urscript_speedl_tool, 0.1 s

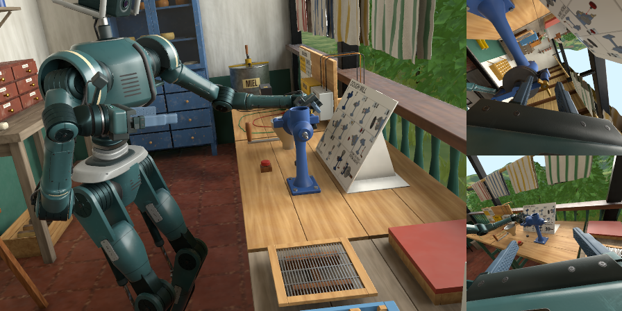R -185 204 913, 84 14 52, 53 -1 -85, 110. L 218 361 1363, 3 1 -100, 81 -59 2, 45. Base. Camera 560, -4 33 94, 99 11 0

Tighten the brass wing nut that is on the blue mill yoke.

speedl(in_tool([0.000, 0.000, 0.000, 0.00, 0.00, 0.00]), a=5) # right
rq_move(0) # right
speedl(in_tool([0.000, 0.000, 0.000, 0.00, 0.00, 0.00]), a=5) # left
rq_move(151) # left
set_base([0.000, 0.000, 0.00])
